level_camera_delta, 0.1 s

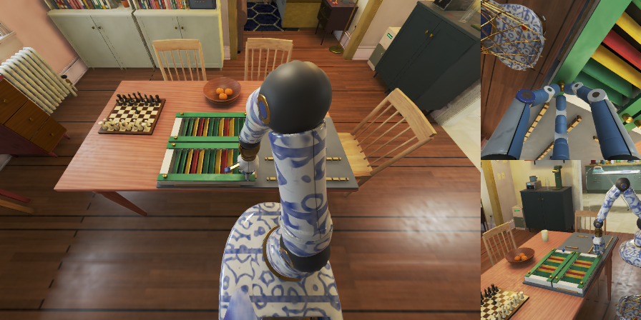R 31 685 364, 0 100 1, 1 -1 100, 9, tips 0 -10 147, 11 7 146, -12 7 146. Base. Head 0 57. Camera 783, 0 84 54, 100 0 0

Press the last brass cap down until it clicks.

R500502500500500500492t500505500i496498500m504498500 B500500500 E500500
